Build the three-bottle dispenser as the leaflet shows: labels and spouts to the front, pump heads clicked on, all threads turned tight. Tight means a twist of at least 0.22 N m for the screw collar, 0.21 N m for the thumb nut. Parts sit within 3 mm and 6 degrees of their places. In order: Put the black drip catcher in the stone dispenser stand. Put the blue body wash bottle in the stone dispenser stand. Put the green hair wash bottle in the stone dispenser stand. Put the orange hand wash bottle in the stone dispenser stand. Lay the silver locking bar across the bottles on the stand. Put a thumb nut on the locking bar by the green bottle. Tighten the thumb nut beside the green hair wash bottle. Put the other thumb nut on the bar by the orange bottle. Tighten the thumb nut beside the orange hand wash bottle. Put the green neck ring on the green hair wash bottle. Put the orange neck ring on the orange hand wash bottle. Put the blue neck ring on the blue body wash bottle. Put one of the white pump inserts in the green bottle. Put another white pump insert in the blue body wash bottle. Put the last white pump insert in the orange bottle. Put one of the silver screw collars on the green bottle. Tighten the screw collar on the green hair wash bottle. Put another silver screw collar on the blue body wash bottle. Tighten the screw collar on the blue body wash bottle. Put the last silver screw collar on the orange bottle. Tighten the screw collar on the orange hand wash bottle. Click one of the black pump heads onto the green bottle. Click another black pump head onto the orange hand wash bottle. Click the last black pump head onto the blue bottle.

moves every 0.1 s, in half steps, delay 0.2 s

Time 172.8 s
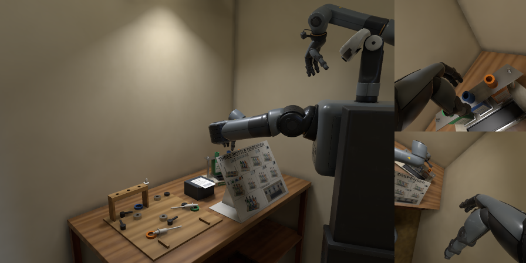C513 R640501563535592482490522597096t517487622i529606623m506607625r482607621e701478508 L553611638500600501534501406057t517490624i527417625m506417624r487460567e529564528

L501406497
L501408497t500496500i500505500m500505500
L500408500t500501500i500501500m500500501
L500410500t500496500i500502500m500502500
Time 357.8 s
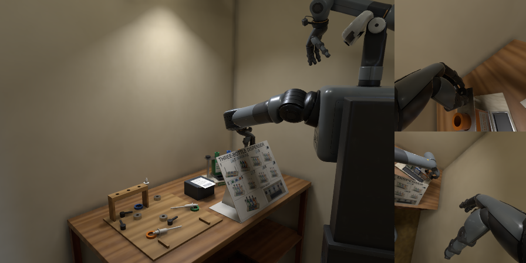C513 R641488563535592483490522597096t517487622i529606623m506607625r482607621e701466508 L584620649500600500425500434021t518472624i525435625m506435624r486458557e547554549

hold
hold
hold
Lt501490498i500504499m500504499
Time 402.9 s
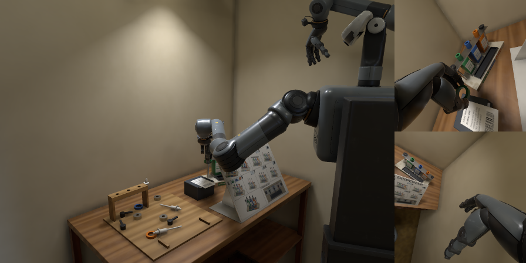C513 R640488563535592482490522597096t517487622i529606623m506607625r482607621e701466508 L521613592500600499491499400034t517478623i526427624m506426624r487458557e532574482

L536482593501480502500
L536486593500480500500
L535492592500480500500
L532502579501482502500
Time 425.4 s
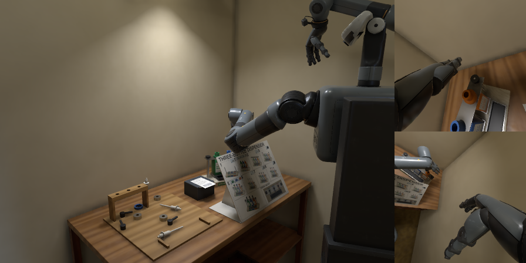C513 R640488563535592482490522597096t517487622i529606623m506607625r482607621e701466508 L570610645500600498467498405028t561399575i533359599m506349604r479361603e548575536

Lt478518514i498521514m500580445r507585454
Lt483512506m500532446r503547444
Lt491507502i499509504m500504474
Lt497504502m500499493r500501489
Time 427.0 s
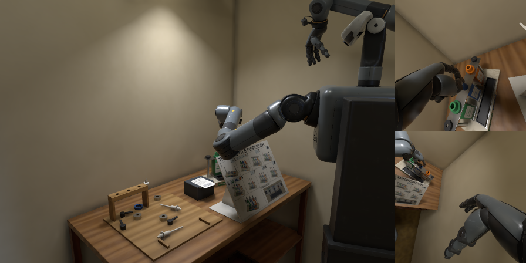C513 R640488563535592482490522597096t517487622i529606623m506607625r482607621e701466508 L549603620500600499467499406000t536422594i530390620m506460564r487462559e534574512

L431526419
L434526419499498498500
L433528419499494498500
L433526422500488500500
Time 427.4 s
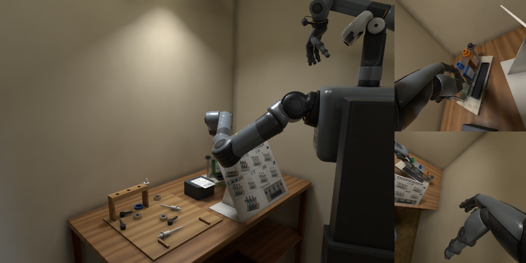C513 R640488563535592482490522597096t517487622i529606623m506607625r482607621e701466508 L534608602499600499467499406000t536422594i530390620m506460564r487462559e532576494

L433526422502480499500
L434526419504472500500
L435526418504470500500
L436526420503472501500
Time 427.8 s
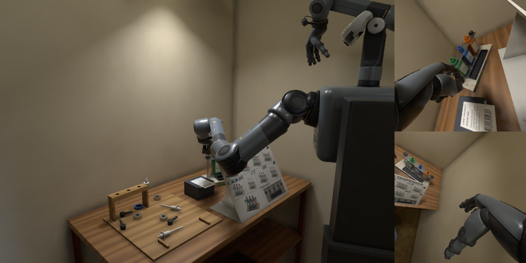C513 R640488563535592482490522597096t517487622i529606623m506607625r482607621e701466508 L519614585501600500476500403000t536422594i530390620m506460564r487462559e535577478

L435526421503472501500
L435526421504472500500
L435526421504472500500
L435526421506470501500
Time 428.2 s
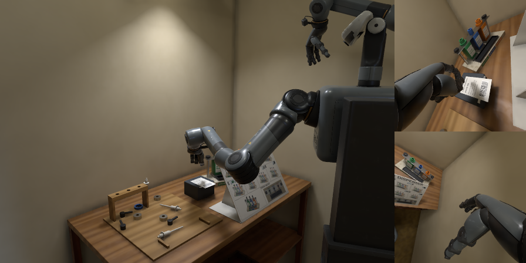C513 R640488563535592482490522597096t517487622i529606623m506607625r482607621e701466508 L505619567500600504499504400000t536422594i530390620m506460564r487462559e542578463

L435526421504470502500
L436526420504472502500
L437526421504472502500
L436530420504472502500e527510487
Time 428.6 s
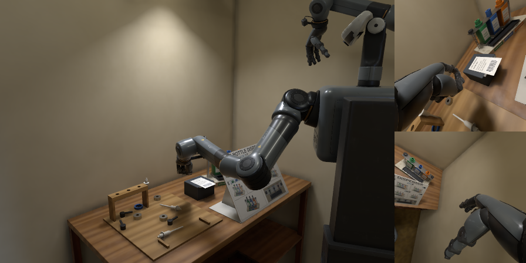C513 R640488563535592482490522597096t517487622i529606623m506607625r482607621e701466508 L489625550499600508521508403000t536422594i530390620m506460564r487462559e550579454

L437532424504472502500
L437536424504470502500
L440540425504470502500
L444550431505472504500
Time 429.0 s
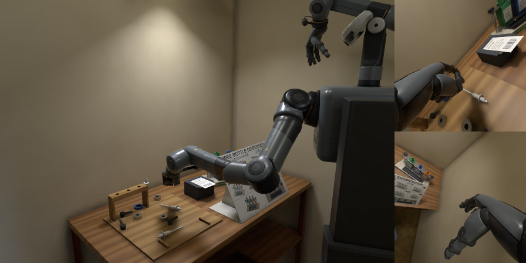C513 R640488563535592482490522597096t517487622i529606623m506607625r482607621e701466508 L475631533495599511541512410000t536422594i530390620m506460564r487462559e555580451

L450564437503472505500
L456570464502474503500
L459566507502482503500
L460552538499490503500
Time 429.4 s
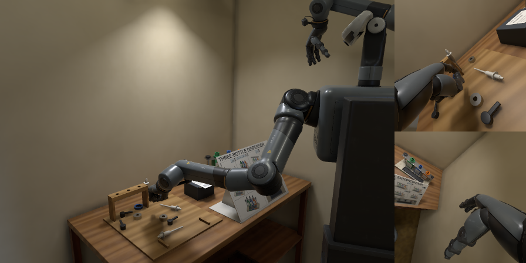C513 R640488563535592482490522597096t517487622i529606623m506607625r482607621e701466508 L462642517491599513560516421000t536422594i530390620m506460564r487462559e557583452

L461532547
L471512536
L488502518
hold
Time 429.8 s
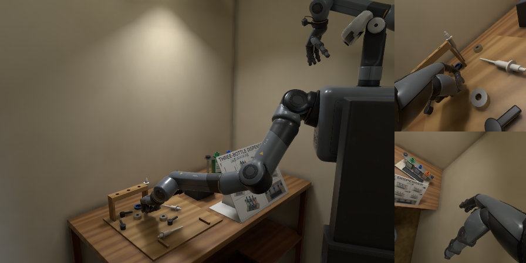C513 R640488563535592482490522597096t517487622i529606623m506607625r482607621e701466508 L452653521489599513567517428000t536422594i530390620m506460564r487462559e551586463

hold
hold
L481500519
L463500536
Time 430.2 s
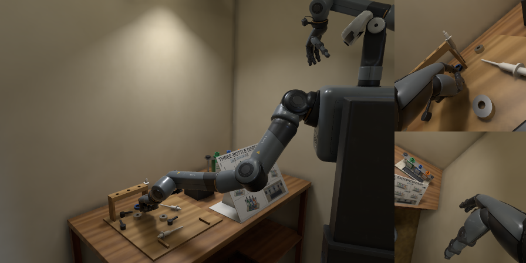C513 R641488563535592482490522597096t517487622i529606623m506607625r482607621e701466508 L451653523488599512567517427000t536422594i530390620m506460564r487462559e550586466

L455500541
L457502537
L471508526
L485516514
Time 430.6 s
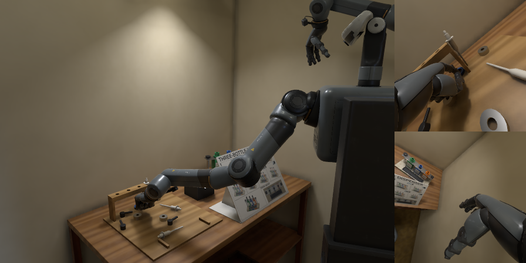C513 R640488563535592482490522597096t517487622i529606623m506607625r482607621e701466508 L444654529489599513567517427000t536422594i530390620m506460564r487462559e544584473

L494514506
L499508503
L502506499
hold
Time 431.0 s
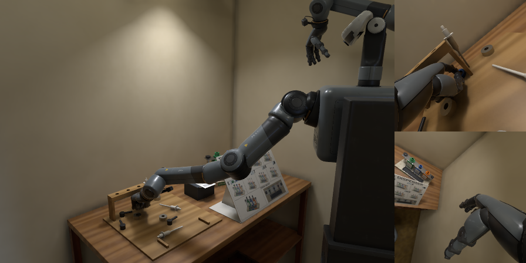C513 R641488563535592482490522597096t517487622i529606623m506607625r482607621e701466508 L440656533488599513567517428000t536422594i530390620m506460564r487462559e539582482

Li500501500
hold
Li500501501
L500502500i500501501
L500504500
hold
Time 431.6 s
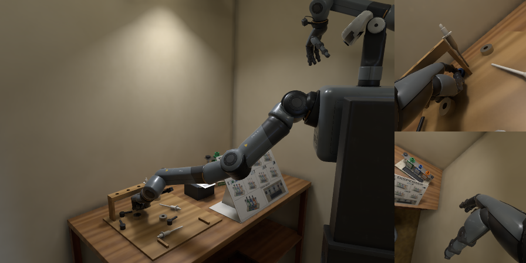C513 R640488563535592482490522597096t517487622i529606623m506607625r482607621e701466508 L440657533488599513567517428000t536422594i530390620m506460564r487462559e539582482

L500502500500500500500
hold
hold
hold
L502502499i500502500
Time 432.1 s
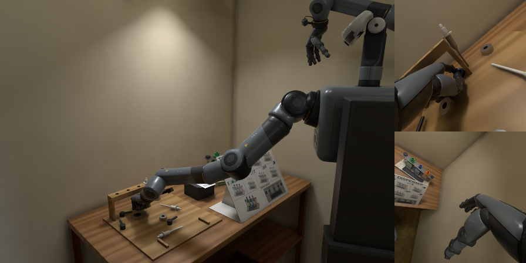C513 R641488563535592482490522597096t517487622i529606623m506607625r482607621e701466508 L440657533488598513567518428000t536422594i530389621m506460564r487462559e539582482

L505504492
L509502485
L516502477
L520502473i500503502
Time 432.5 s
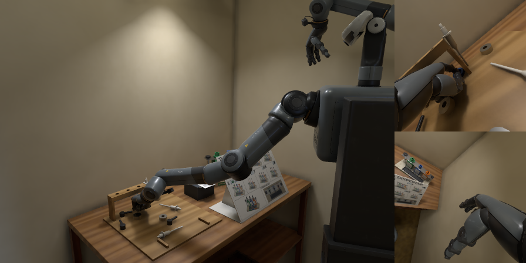C513 R641488563535592482490522597096t517487622i529606623m506607625r482607621e701466508 L441658532488598513567518428000t536422594i530389620m506460564r487462559e539583482

L523502469i500503502
L526502467
L526502467
L526502467
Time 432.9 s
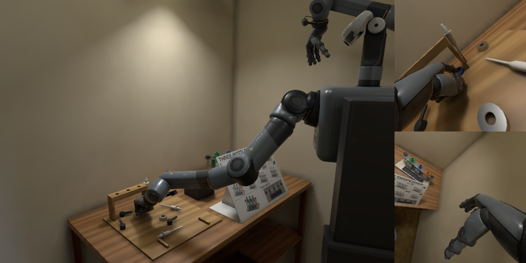C513 R641488563535592482490522597096t517487622i529606623m506607625r482607621e701466508 L445657527488598513567518428000t536422594i530388620m506460564r487462559e544585474

L523502466
L523504466i500504501
L526504467
L526502467i500505501
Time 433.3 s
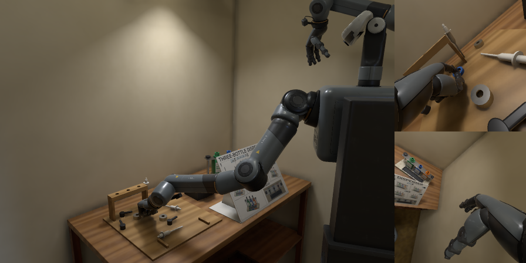C513 R641488563535592482490522597096t517487622i529606623m506607625r482607621e701466508 L451657519487598513567518428000t536422594i530389620m506460564r487462559e549586466

L525502465
L524504468
L516504480i500504502
L505500492i500505502
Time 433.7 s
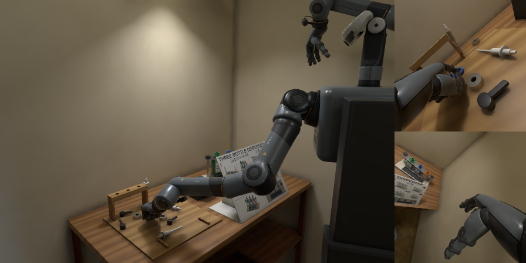C513 R641488563535592482490522597096t517487622i529606623m506607625r482607621e701466508 L456657512487598513567518428000t536422594i529390620m506460564r487462559e555586459

L501492497
L499480498i500504501
L500464500
L500456500i500497499
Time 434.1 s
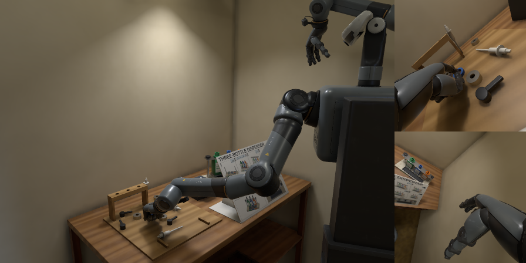C513 R640488563535592482490522597096t517487622i529606623m506607625r482607621e701466508 L457656511488598513567518427000t536422594i529394622m506460564r487462559e557586457

L499470498i500496499
Li500496499
hold
hold
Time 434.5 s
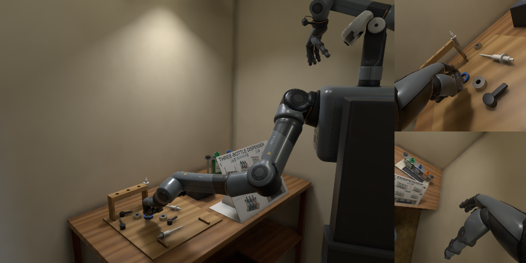C513 R641488563535592482490522597096t517487622i529606623m506607625r482607621e701466508 L457649510488598513567517427000t536422594i529391621m506460564r487462559e557584454

hold
hold
Lt499507508m500501505
Lt497528523i500502502m500500522r500500501
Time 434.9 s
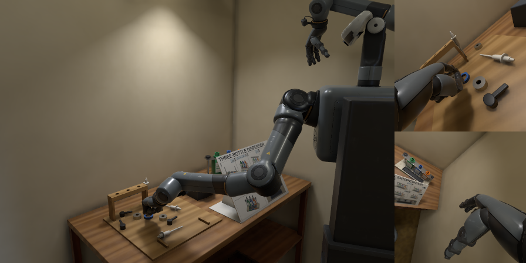C513 R640488563535592482490522597096t517487622i529606623m506607625r482607621e701466508 L457649511488598513567517427000t536422594i530390621m506460564r487462559e557584454

Lt490562531i500503503m500473552r500499504
Lt485571521m500440553r500499505
Lt485559505i500503501m500442533r500499505
Lt490536495m500462507r500498504
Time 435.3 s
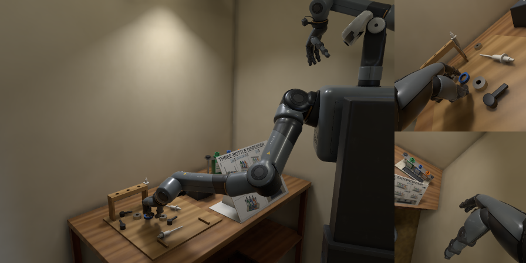C513 R640488563535592482490522597096t517487622i529606623m506607625r482607621e701466508 L457649511488598513566517427027t530464624i529391622m506450606r487462562e557584454

Lm500482499
hold
hold
L500484500t500498501i500501500m500504500e506502498
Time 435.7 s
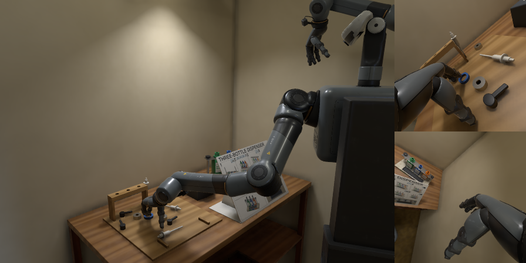C513 R640488563535592482490522597096t517487622i529606623m506607625r482607621e701466508 L457649511488598513566517427096t517512622i529397625m506396625r487460566e557584454

L500472500t500492502i499506500m500510500
L500480500t500489502i499510500m500512500
Lt500487501i499508499m500512500
Li499508499m500512500
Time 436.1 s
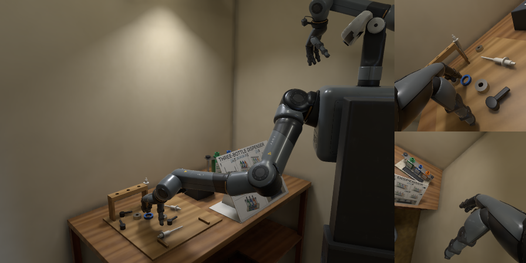C513 R640488563535592482490522597096t517487622i529606623m506607625r482607621e701466508 L457646511488598513566518427090t517508623i528403626m506401624r487460567e558584453

Li499509500m500511500
Lt500495499i500504500m500505500
Li500499500m500501500
L501500502t500497500i500502500m500502500
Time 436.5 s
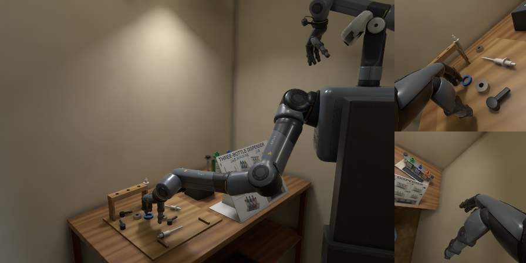C513 R640488563535592482490522597096t517487622i529606623m506607625r482607621e701466508 L457646511488598513566517427065t517497624i527415625m506416624r487460567e558584453

L498502508499504498500m500502500
L492504522497510495500t499497500
L486504533493518493500e449474516
L481502541492522491500t500497500e432460520
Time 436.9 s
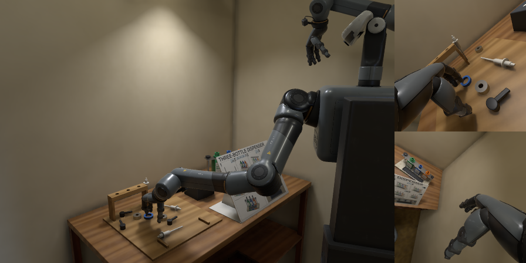C513 R641488563535592482490522597096t517487622i529606623m506607625r482607621e701466508 L457646512489599512565516426059t517493624i527416625m506417625r487460567e557584453

L477496541490524492500i500502500m500502500e427454528
L474488538491524494500t501494500i500504500m500504500r500500498e430450536
L475480531490522495500t500501500i500500499m500499500r500500501e438448537
L476476522491518497500t500500499i500499500m500498500r500500501e448454534
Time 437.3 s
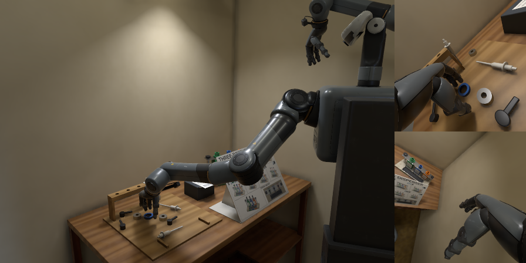C513 R640488563535592482490522597096t517487622i529606623m506607625r482607621e701466508 L453646521497600507552507415055t517490624i527418625m506419625r487460567e544576458

L480478517493514497500r500500501e464464528
L488486510496508500500e479478516
hold
L499498498500500500500
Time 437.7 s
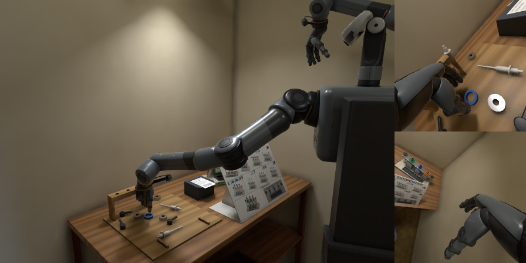C513 R640488563535592482490522597096t517487622i529606623m506607625r482607621e701466508 L448642526500600500541500409055t517489623i527418625m506418625r487460567e532567466

hold
hold
L507520500
L510540501
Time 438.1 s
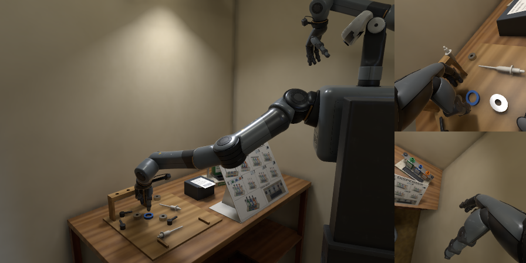C513 R640488563535592482490522597096t517487622i529606623m506607625r482607621e701466508 L448642526500600500541500409055t517489623i527418625m506418625r487460567e531565467

L507546500
L504542500
L503532501
L503522501
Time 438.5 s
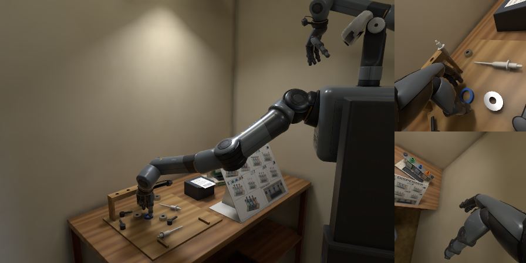C513 R640488563535592482490522597096t517487622i529606623m506607625r482607621e701466508 L449650526500600500541500409055t517489623i527418625m506418625r487460567e532569469

L502512499
hold
hold
hold
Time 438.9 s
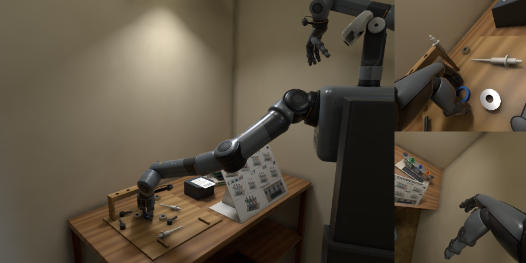C513 R641488563535592482490522597096t517487622i529606623m506607625r482607621e701466508 L449653526499600501541501409055t517489623i527418625m506418624r487460567e533571472

L500500500t500496501i500502500m500502501
L500496500t500494501i499508500m500508501
L500494500i499510500m500510500
Lt500496500i500505500m500506500
